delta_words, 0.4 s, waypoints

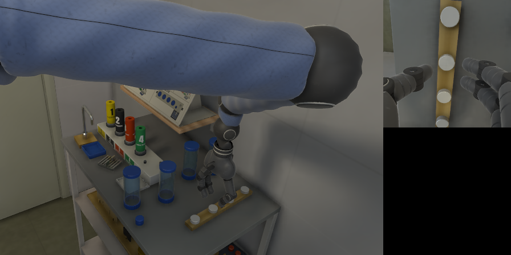R 140 734 810, -1 100 1, -66 -1 75, 43, tips 0 -33 177, 15 32 178, -15 32 178. Base. Camera 814, 4 51 86, 100 -8 0

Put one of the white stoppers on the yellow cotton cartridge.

R right 2 down 5 near 3 tipaway 0 open 1t500500500i500500500m500500500 B500500500
